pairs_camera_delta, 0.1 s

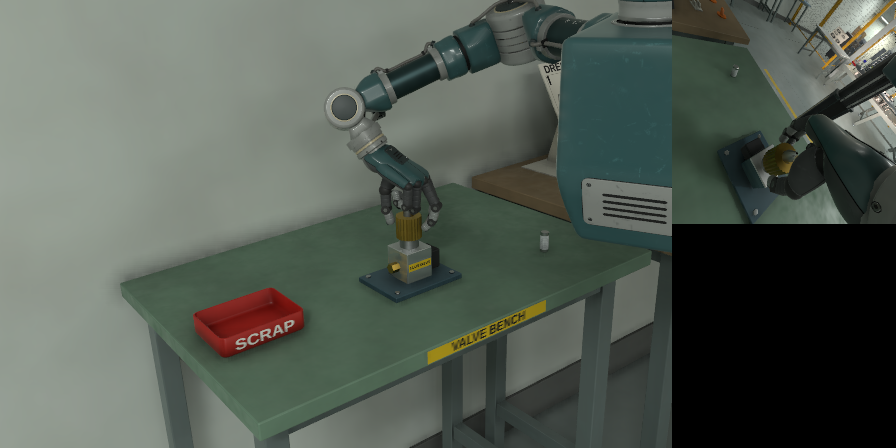R 127 -8 1314, 7 93 37, 90 11 -43, 53, tips 15 13 124, 23 81 125, 6 81 126, -10 40 65, -22 40 58. Base. Camera 604, -6 -93 -37

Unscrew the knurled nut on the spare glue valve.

position x=+3 y=-1 z=+1 rotation rx=+1.7 ry=+27.4 rz=+10.9 grip=+1 thumb thumb_x=+0 thumb_y=-1 thumb_z=+0 index index_x=+0 index_y=+1 index_z=+0 middle middle_x=+0 middle_y=+1 middle_z=+0 ring ring_x=+0 ring_y=+0 ring_z=+1 little little_x=+0 little_y=+0 little_z=+1 | base forward=+0 left=+0 turn_left=+0.0
